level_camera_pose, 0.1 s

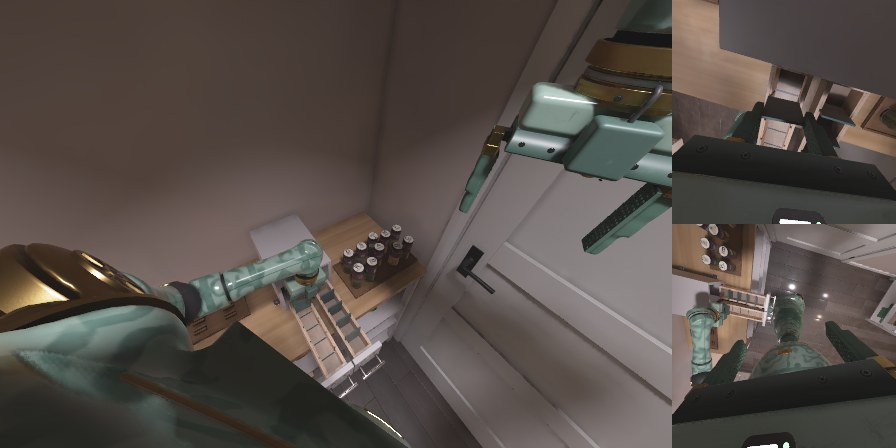R 210 169 180, 0 100 0, 85 0 -52, 110. L -101 668 337, -13 99 -7, 82 15 55, 55. Base. Head 32 45. Camera 1661, 0 70 71, 100 0 0
R553542295500600500585500448110 L475667334487599493582515555055 B500500500 E500500

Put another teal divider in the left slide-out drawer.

L475667335487599493582515555045
